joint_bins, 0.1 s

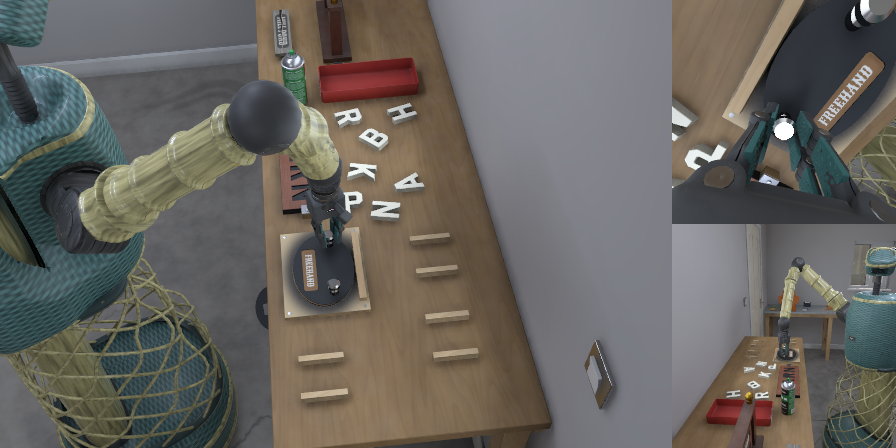R joints 145 33 7 130 -69 -34 151, 551 -308 60, 0 0 -100, -98 17 0, 26. Torso joints 658. Camera 7 -1323 1470, 31 56 -77, 85 -53 -4

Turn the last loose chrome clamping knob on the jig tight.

128 128 128 128 128 128 128 0 128
